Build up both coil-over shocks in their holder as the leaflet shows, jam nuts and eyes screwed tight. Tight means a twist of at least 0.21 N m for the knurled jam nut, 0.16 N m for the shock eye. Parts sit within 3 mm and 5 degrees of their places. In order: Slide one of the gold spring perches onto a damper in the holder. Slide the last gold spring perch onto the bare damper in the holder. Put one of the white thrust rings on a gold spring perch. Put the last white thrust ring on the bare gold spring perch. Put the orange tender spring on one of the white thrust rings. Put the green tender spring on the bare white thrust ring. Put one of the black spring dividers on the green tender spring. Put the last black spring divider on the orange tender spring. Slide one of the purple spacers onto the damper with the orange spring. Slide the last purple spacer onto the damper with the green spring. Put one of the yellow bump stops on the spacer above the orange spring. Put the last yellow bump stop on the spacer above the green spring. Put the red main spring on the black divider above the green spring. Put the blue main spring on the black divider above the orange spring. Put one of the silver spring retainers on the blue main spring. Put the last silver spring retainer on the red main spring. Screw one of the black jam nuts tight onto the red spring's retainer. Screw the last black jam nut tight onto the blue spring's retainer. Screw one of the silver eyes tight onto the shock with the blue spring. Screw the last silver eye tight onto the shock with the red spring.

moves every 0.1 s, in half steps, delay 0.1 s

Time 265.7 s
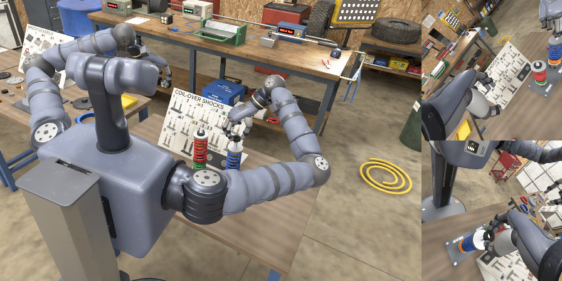C536 R530650463500600500400500492025t516527624i524567625m506567625r490542556l478541551e577631401 L455622504500600500420500440045t515484624i524423625m506423625r490460566l478461559e360602481

R502514500
R500518500
R500524500
R500522500
R500516498
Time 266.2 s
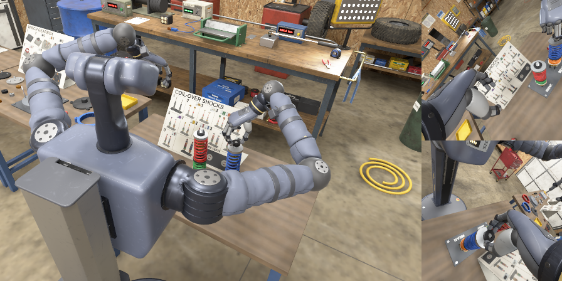C536 R530656463501600500400501492025t516527624i524567625m506567625r490542556l478541551e577634400 L455622504500600500420500440045t515484624i524423625m506423625r490460566l478461559e360602481

R500508498
R500502500
hold
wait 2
R498502500500516500500t501514496i499493499m500493498r500501500
R498504500500536500500t501515496i499492499
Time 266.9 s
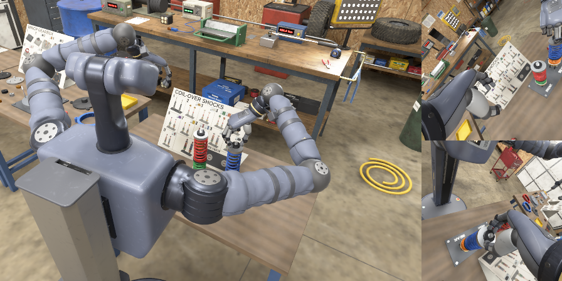C536 R530657463500600500400501492025t516528624i524567625m506568625r490542556l478541551e577635399 L455622504500600500420500440045t515484624i524423625m506423625r490460566l478461559e360602481

R498504500500566500500
R498504500500594500500t502516496e526488420
R500502500502606500500
R500504500502606500500
R498504500500602502500
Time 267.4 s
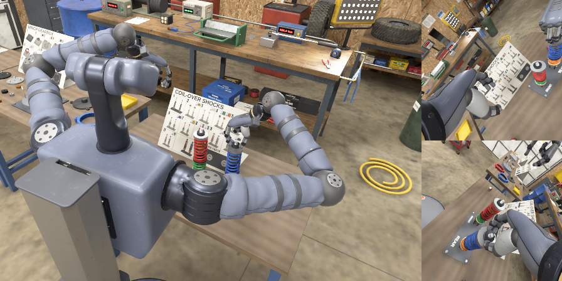C536 R530657463501600500418501557025t516527624i524567625m507567625r490543556l478541551e582633384 L455622504500600500420500440045t515484624i524423625m506423625r490460566l478461559e360602481

R498502500500598502500
R500502502500598500500
R500504502500600500500e494504534
R498504502502602500500t501509498i499496499m500496499
R500504502500606500500t500501500i500499500m500499500
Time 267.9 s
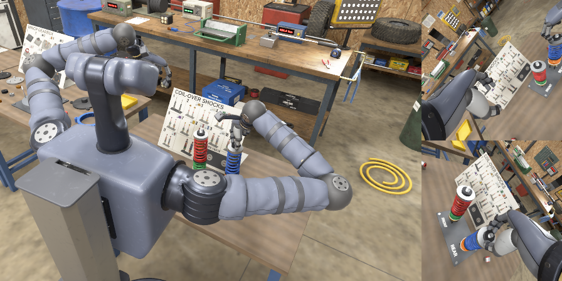C536 R530658463500600499498501600025t516527624i524567625m507567625r490543556l478541551e583630381 L455622504500600500420500440045t515484624i524423625m506423625r490460566l478461559e360602481

R500502502500570498500t500499500i500501500m500501500
R500504502500490498500t500498500i500503500m500503500
R500504500500428498500t501497500i500504500m500504500
R503500495500406500500
R504498497500402500500i500502500m500501500
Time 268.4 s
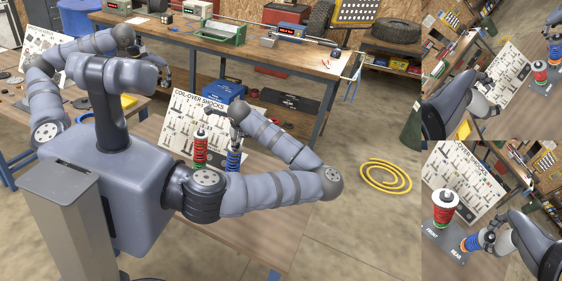C536 R529658463500600499521501598032t515523624i524570626m507570625r490543556l478541551e582631386 L455622504500600500420500440045t515484624i524423625m506423625r490460566l478461559e360602481

R500500502500400500500t500499500i500502500m500501500r500499504l500499501
R498500502500402502500l501498505
R500500502500402502500r500497504l500499504
R502500500500402502500r500499505l500500504
R502500500500402502500r500499505l501499504
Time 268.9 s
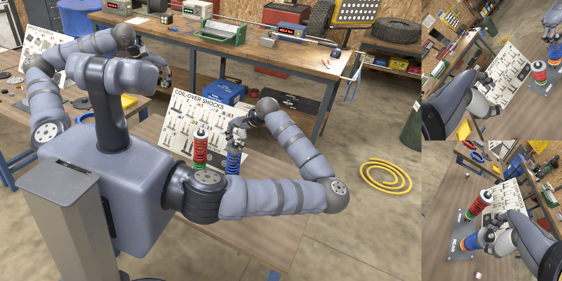C536 R530658463501600499434501575036t516522624i524572626m507572625r490541560l478540555e582634381 L455622504500600500420500440045t515484624i524423625m506423625r490460566l478461559e360602481

R500500502500402500500t499505500i500494500m500496500r500500504l501499504e482506568
R498500502500404500500
R498498500500442500500i500494500m500496500r500500501
R498500500500524500500i500498499m499500500
R500500498500588498500t501509498i499496499m500498499r500500499l500500499
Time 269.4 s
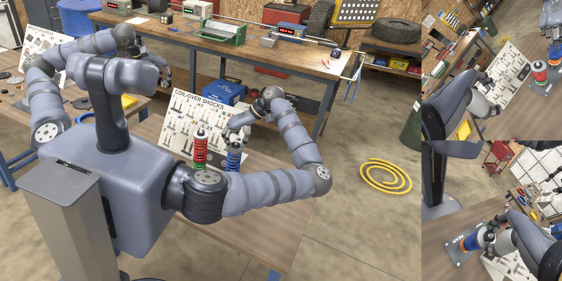C536 R530658463500600500400500503029t515524625i524567626m507568625r490540566l479539559e578636397 L455623504500600500420500440045t515484624i524423625m506423625r490460566l478461559e360602481

R501500496500608498500t501513497i499495499m500496499r500500497l501500497
R500498498502608500500t502510498m500497499
R498498500502604500500t503509498i499493498m500496499r500500497l501501497
R498498500502602500500t503511497i499492498m500495498r500500497e508478466
R498498500502600500500t504514496m500495498l500500498
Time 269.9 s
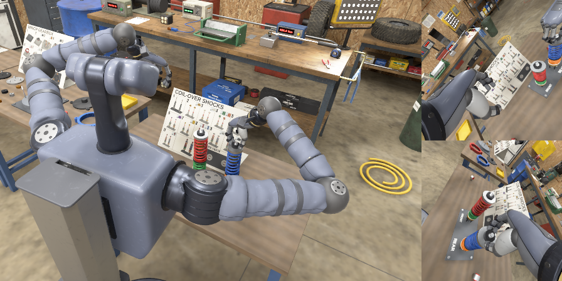C536 R530658463501600499443501582025t514527624i524567626m506567625r490540563l479539556e583634380 L455622504500600500420500440045t515484624i524423625m506423625r490460566l478461559e360602481

R500498500502600500500t504515496r500500497l500500498
R498498500500604500500i498492498m500495498l500500498
R498498502500608500500t502512497i499492498
R498498502500610498500t500504499i500497499m500498499r500500501l500500501e472486603
R498496502500596498500t500499500i500501500m500501500e470468593
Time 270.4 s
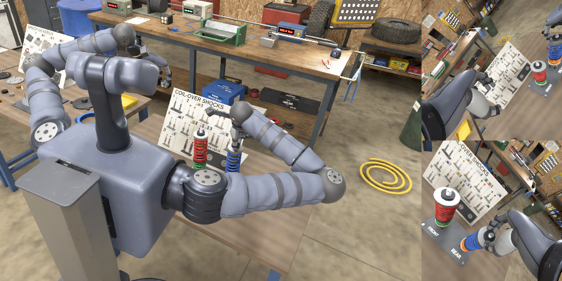C536 R530658463499600499536501593025t514527624i524566626m506567624r490540559l479540553e581631389 L455622504500600500420500440045t515484624i524423625m506423625r490460566l478461559e360602481

R500498502500518498500t501498500i500503500m500502500
R500500500500434498500t501497500i500504500m500504500e523492435
R503500495498398498500t501498500i500504500
R503500495500392498500m500501500
R502500500500394500500i500502500m500501500r500500502l500500502
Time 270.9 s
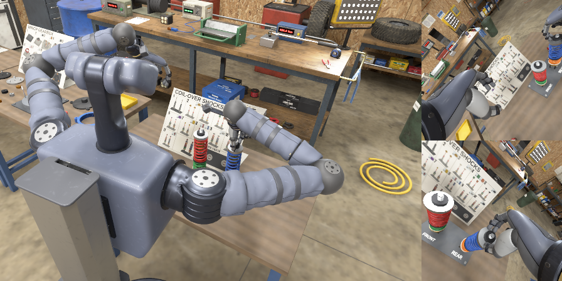C536 R530658463500600499531501595033t514523624i524570625m506571624r490540560l478540554e582627388 L455622504500600500420500440045t515484624i524423625m506423625r490460566l478461559e360602481

R498500502500400502500t501499500m500501501r500501503l501499503
R498500502500404502500i499501500r500501503l501499504
R502500500500404502500r500500502
R502500500500400502500r500500502
R500500502500396502500r500500502l500500501
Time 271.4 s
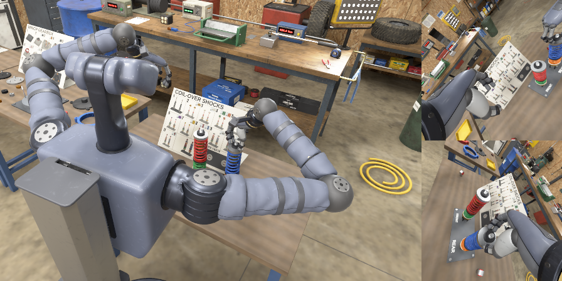C536 R530658463501600499441501580036t515522624i524572625m507572625r490540564l479539558e583630379 L455622504500600500420500440045t515484624i524423625m506423625r490460566l478461559e360602481

R498500502500392500500t500504500i500495500m500495500e482512572
R498500500500390500500
R498500500500410500500t500504500i500495500m500495500
R500500500500454500500t500499500i500499500m500499500
Rt500506499i500498499m500498499
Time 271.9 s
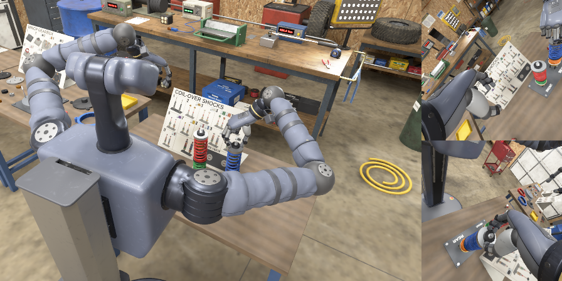C536 R530658464500600500400500494028t516524624i523567626m506567625r490540566l479539559e577634398 L455622504500600500420500440045t515484624i524423625m506423625r490460566l478461559e360602481

Rt500513497i500495498m500495498r500500497l500501498
Rt501517496i499492498m499493497l501500497
R500498500500522498500m499493497r500500497l501501497e509492480
R500498500500566498500t501516496i499492498m500492497r500500497l501501497
R500498498500598500500r500500497
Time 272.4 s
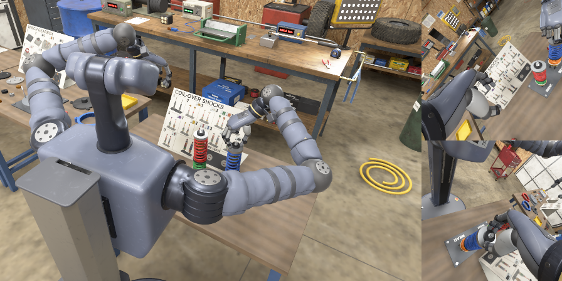C536 R530658463501600500400501499025t515527624i524566625m506566625r490540563l479539556e578633397 L455622504500600500420500440045t515484624i524423625m506423625r490460566l478461559e360602481

R500498498502608502500r500500497l500500498
R500498500502606500500r500500497l500500498e518480428
R500498500500600500500
R498498500500596500500t503516496r500501498l500501498
R498498500502596500500
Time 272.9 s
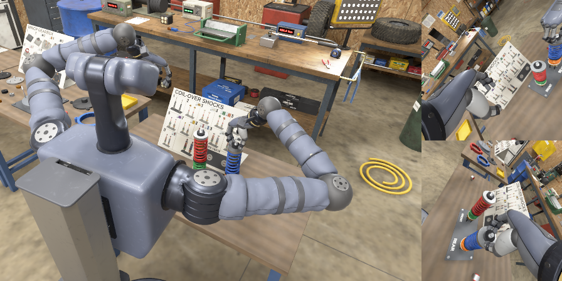C536 R530658463501600499442501581025t514527624i524566625m506566625r490540558l479540553e583630379 L455622504500600500420500440045t515484624i524423625m506423625r490460566l478461559e360602481

R500498500502596500500
R498498500500600500500t504516496r499501499l500501499
R498498500500606500500t503513496i499493498m500493498
R498498500500610500500t501506499i499497499m500497499r500500499
R498498502500606498500t500499500i500501500m500501500r501499501l500499501e466482606
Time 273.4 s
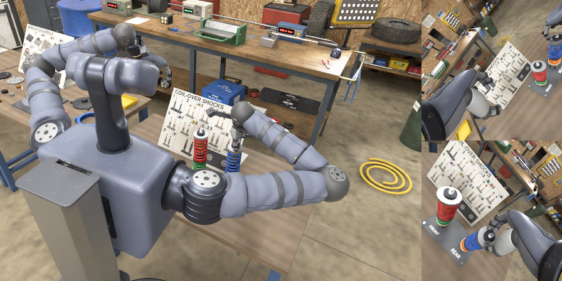C536 R530658463499600500542501591025t514527624i524566625m506566625r490542556l478542551e580627393 L455622504500600500420500440045t515484624i524423625m506423625r490460566l478461559e360602481

R498498502500536498500t500498500i500502500m500502500
R500500500498448498500t501498500i500503500m500503500
R503502495498404498500t501497500i500504500m500503500
R505500495500394500500
R502500498500396500500r500500501l501500501
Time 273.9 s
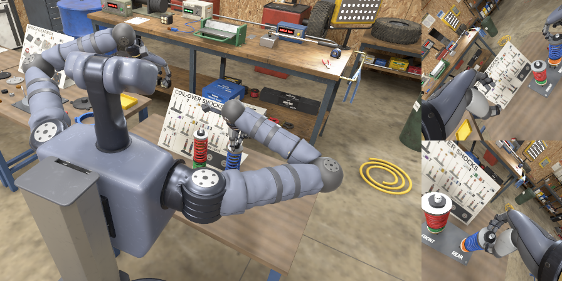C536 R529658463500600499536501593032t514523624i524569625m506570625r491541557l478541552e581627389 L455622504500600500420500440045t515484624i524423625m506423625r490460566l478461559e360602481

R498500502500400500500i500501500m500501500r499500503l500500502
R498500502500404502500m500501500r499499503l501499505
R500500500500404502500i500501500e501504496
R502500500500402502500t501500500r500500502l500500503 Le502494498
R500500502500398502500r500500502l500500502
